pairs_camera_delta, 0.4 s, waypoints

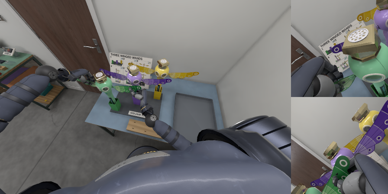R -88 -47 586, -88 -42 24, 48 -77 43, 0, tips 20 45 123, 24 54 126, 5 51 125, -10 43 56, -22 42 51. L -351 -92 631, 14 49 86, -30 85 -43, 0, tips 10 -42 124, 22 -53 125, 4 -52 125, -13 -51 122, -29 -51 110. Base. Head -16 57. Camera 810, 0 -54 -84

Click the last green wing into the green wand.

R: position x=-2 y=-8 z=+6 rotation rx=+0.0 ry=-2.7 rz=-4.1 thumb thumb_x=-11 thumb_y=+29 thumb_z=-17 index index_x=-6 index_y=-22 index_z=-11 middle middle_x=+0 middle_y=-15 middle_z=-9 ring ring_x=+0 ring_y=+0 ring_z=+0 little little_x=+1 little_y=+0 little_z=+0 | L: position x=+0 y=+2 z=-2 rotation rx=-0.6 ry=-2.3 rz=-3.5 thumb thumb_x=+4 thumb_y=-35 thumb_z=-19 index index_x=-2 index_y=+16 index_z=-8 middle middle_x=+1 middle_y=+8 middle_z=-5 ring ring_x=+1 ring_y=+6 ring_z=-3 little little_x=+0 little_y=+1 little_z=+0 | base forward=+0 left=+0 turn_left=+0.0
